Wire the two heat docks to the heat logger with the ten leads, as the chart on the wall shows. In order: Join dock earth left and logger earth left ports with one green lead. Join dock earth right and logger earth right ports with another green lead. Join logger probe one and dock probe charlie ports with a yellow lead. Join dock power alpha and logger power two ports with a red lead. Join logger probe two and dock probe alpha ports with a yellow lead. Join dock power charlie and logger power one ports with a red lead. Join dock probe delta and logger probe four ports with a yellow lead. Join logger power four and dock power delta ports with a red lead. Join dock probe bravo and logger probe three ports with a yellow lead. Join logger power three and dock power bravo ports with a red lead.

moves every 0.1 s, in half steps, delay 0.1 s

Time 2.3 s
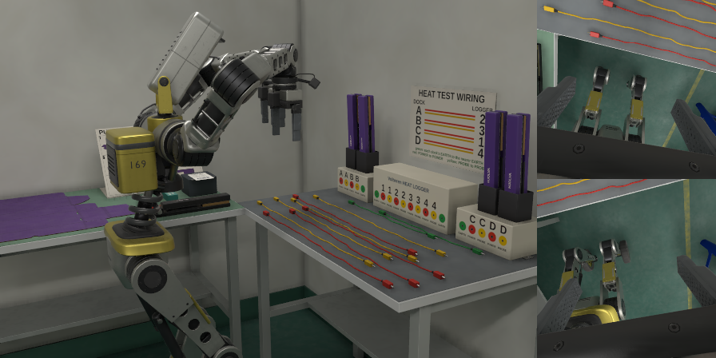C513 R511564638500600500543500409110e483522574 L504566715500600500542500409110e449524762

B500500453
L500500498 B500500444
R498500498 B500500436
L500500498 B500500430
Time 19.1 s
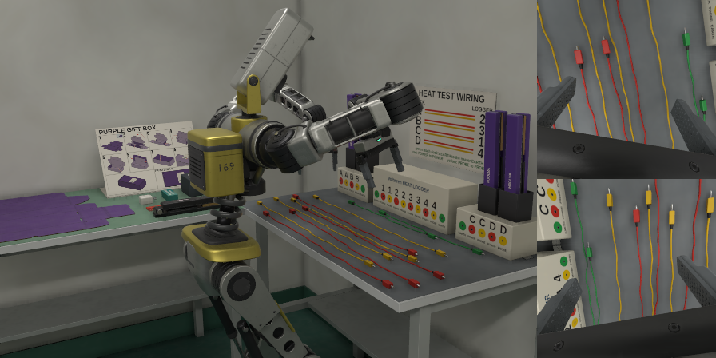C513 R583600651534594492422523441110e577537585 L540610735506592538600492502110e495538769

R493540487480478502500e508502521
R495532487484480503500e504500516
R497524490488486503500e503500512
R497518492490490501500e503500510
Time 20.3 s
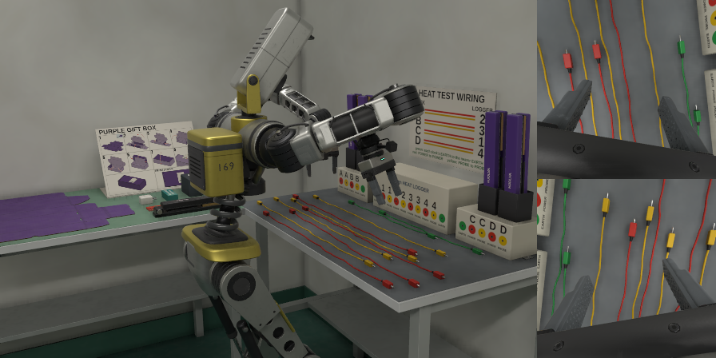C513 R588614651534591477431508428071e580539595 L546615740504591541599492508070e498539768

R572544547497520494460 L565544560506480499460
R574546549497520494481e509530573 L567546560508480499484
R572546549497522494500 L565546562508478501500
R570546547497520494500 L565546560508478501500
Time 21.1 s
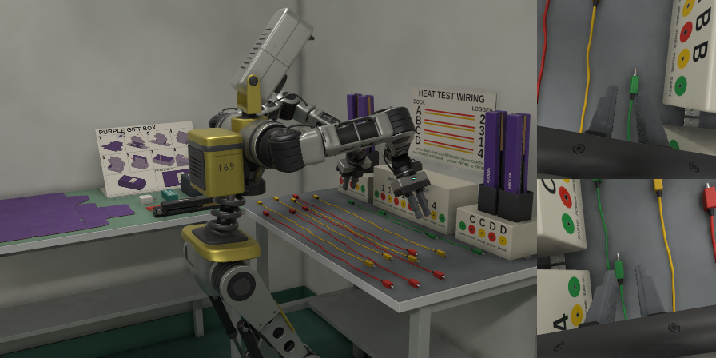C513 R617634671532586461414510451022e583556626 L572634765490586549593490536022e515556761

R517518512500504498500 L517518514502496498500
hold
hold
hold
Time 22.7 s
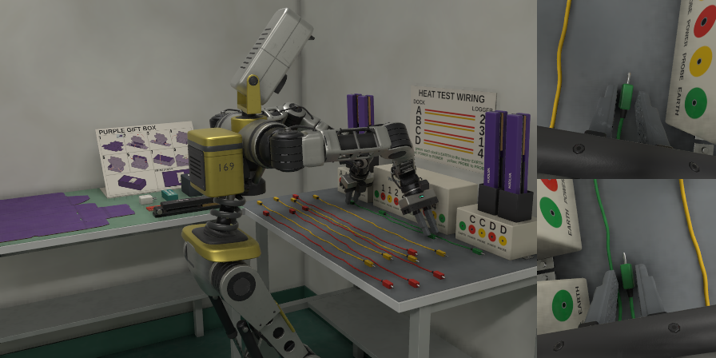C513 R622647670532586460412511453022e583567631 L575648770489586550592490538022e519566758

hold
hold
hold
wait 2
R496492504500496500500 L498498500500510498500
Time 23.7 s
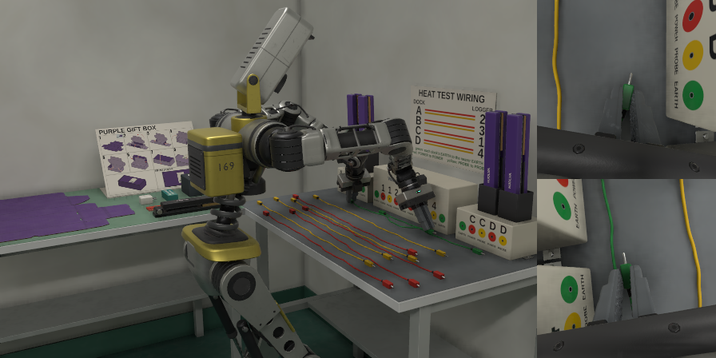C513 R621643673535586463416512448011e583564632 L574647771501586552597486521011e516564761

R482466545502478496500 L500488500501536494500
R481470554502474496500 L498490500501534494500
R478472560504468496500 L500488500499534494500e459494528
R476472564504466496500 L500490500499534494500e453508532
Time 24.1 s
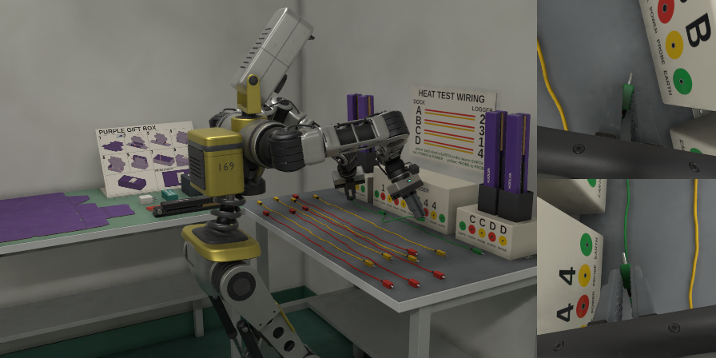C513 R616636683543586472427515433011e581560634 L574644770518585549598482495011e508561767

R472472568505466494500 L500490502499534494500
R469476569507464495500 L500492502499532494500
R470480567506464497500 L502490502499530494500
R470482567506464499500 L502490500499530494500
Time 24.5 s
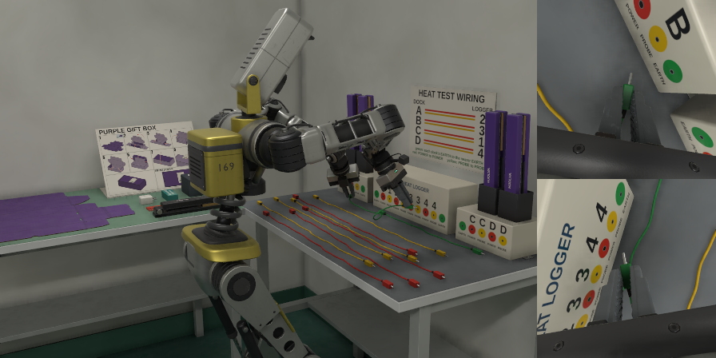C513 R610631698552585488448520417011e579556638 L574642771534584542593477471011e499561773

R467484569506464499500 L500492502498528496500
R465486569506464497500 L500494502498526496500
R465488569506464497500 L502494500496528496500
R466492567506464499500 L502492500496528496500e462512515
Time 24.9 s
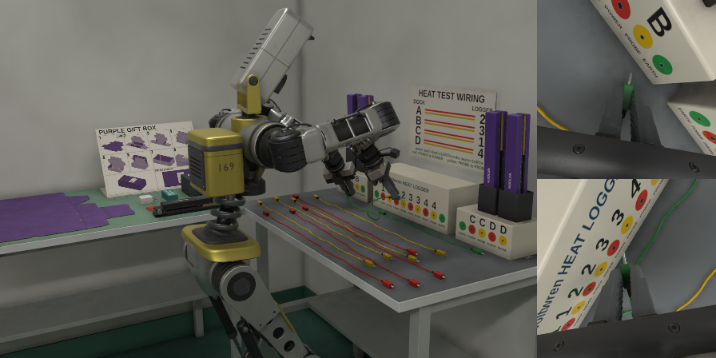C513 R603627713554584507473525407011e576554642 L575641771545583532584473452011e492561776

R464494567508464501500 L502492502496528496500
R461498569508464501500 L502494502496526496500
R462500567506466499500 L502492502496526496500
R464504567506466499500 L502494502496528498500
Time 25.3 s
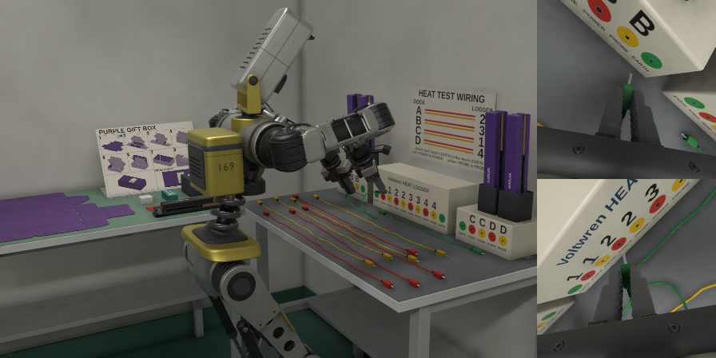C513 R594626730550583527502530405011e573556648 L575639771554582518569469435011e483562779

R462506567508464501500 L504494502496528498500e482502504
R464510565508464503500e488516521 L506494505496528496500e480510504
R468516561508464503500 L506496503496530496500
R479528556506466503500 L508496505496530498500
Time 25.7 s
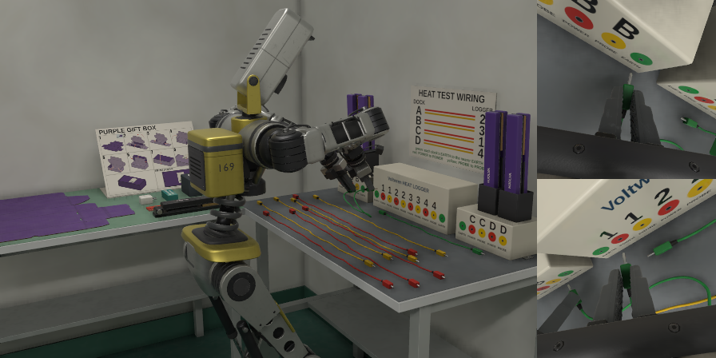C513 R587628743541581542524534409011e571558652 L576637772558581505555465424011e480563780

R494536548506472501500 L510498505496528498500
R513534535504482500500 L512500505498520498500
R526530523502490500500 L510504505500510498500
R521516512 L506502503500504500500
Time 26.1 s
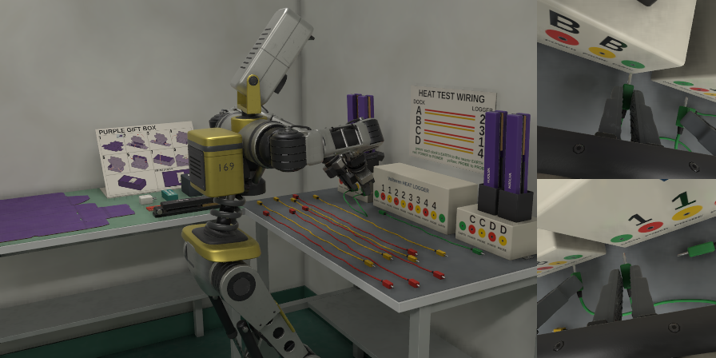C513 R587635752532580551539537416011e569567656 L578637773560580493541463417011e479564780

R508506503
hold
hold
hold
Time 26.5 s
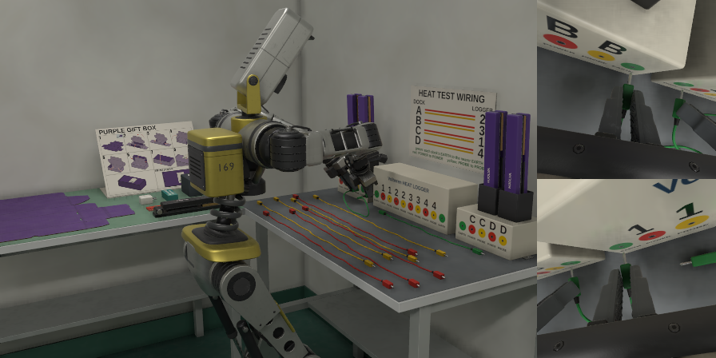C513 R588637753531580551540538417011e568570656 L579637773559580493540463416011e480564780

hold
hold
hold
R504498502 L506502503
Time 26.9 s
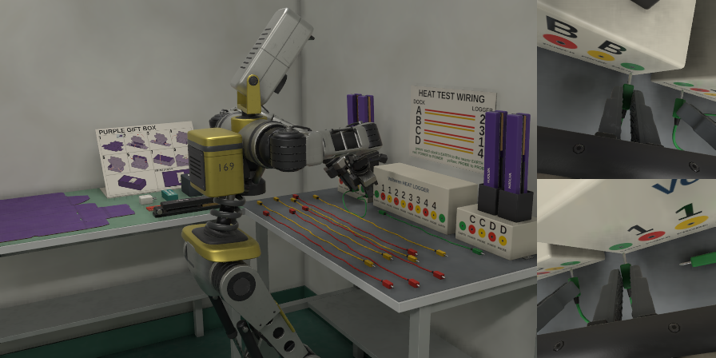C513 R589637753531580551540538417011e568570656 L579637773559580493540463416011e480564780

R509498507 L510502503
R511500507 L512500505
R511500507 L511500507
R517500510 L517500508
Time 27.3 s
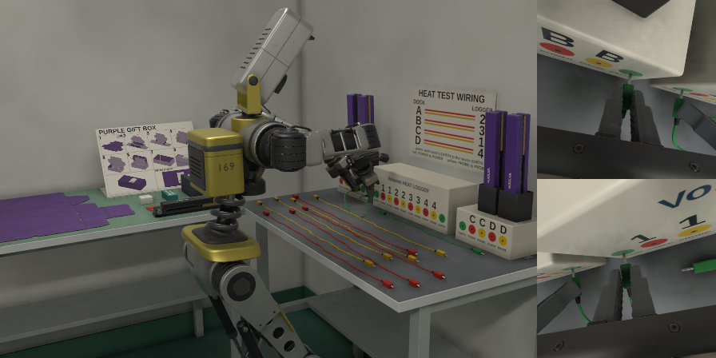C513 R590636754531580551540538417011e567571657 L581638774559580493540463416011e482565780

R523500510 L521500510
R525500512 L527500513
R525500512 L527500513500500498500
R523500510 L525502512
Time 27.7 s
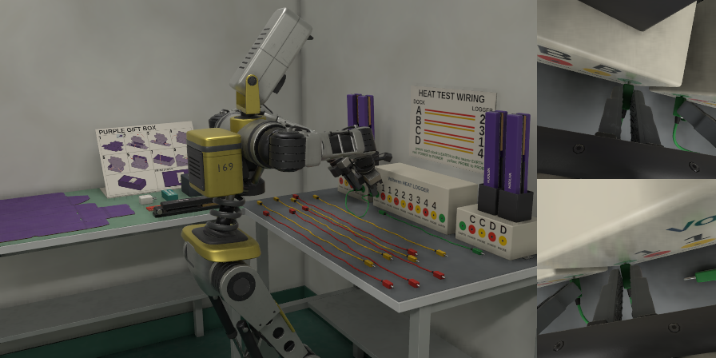C513 R593636755530581550540537416011e565573659 L583637775558581492540463416011e484566779

R519500510 L519502508
hold
hold
R508500503 L508502503
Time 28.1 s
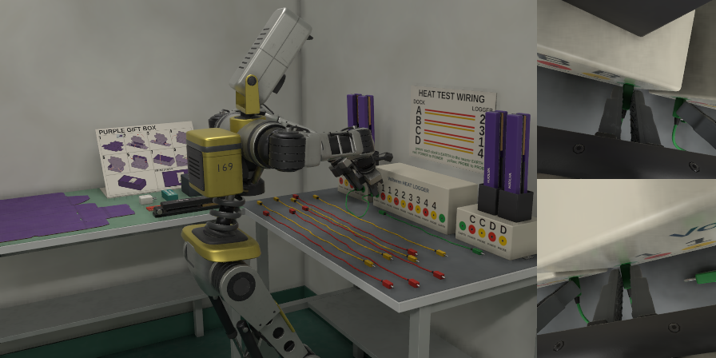C513 R593636755530582550540537416011e564574660 L583637776558581492540463416011e485566779

R498500498 L498502498
R496500498502502498500 L496502498
hold
L498500498
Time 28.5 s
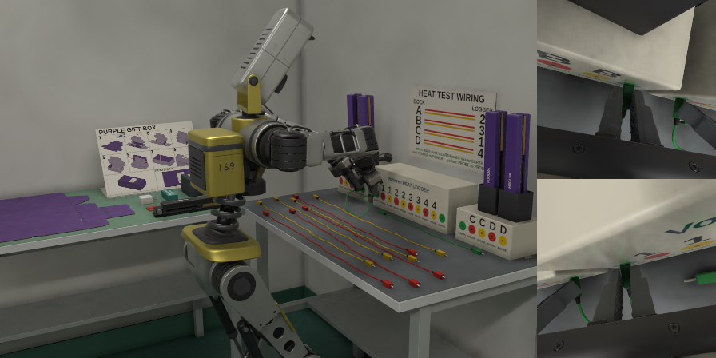C513 R593637755531580551540538416011e566572659 L583638776560580493540462416011e484566779

hold
R498500498500500500510 L498500498500502500510
hold
R500500500 L500500500
hold
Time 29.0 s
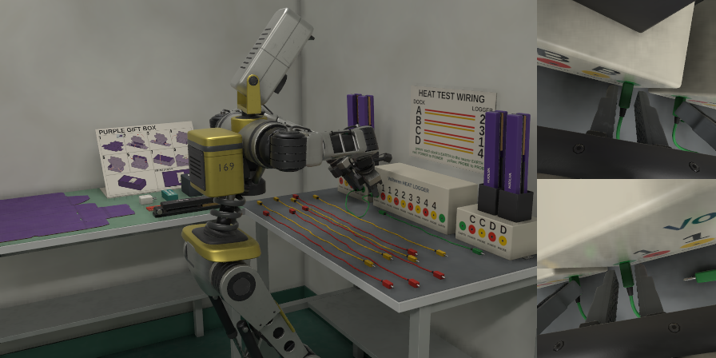C513 R593636755531580551540538416021e566572658 L583638775560580492539463416021e484566779

hold
hold
R500480478498504500500 L490480497500496502503
R500460452498510500503 L481460492500490502500
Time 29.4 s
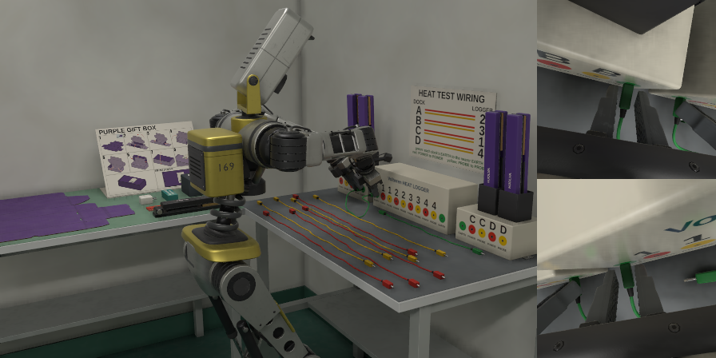C513 R593636755531580551539538416021e566573659 L583637775559580492540463416022e484566779

R513456425500518500500 L486456481502482500500
R526468410498526500500 L497466470502474502500e507458495
R541478401496532500500 L509476465502470502500
R545486400496534500500 L516482461504466502500
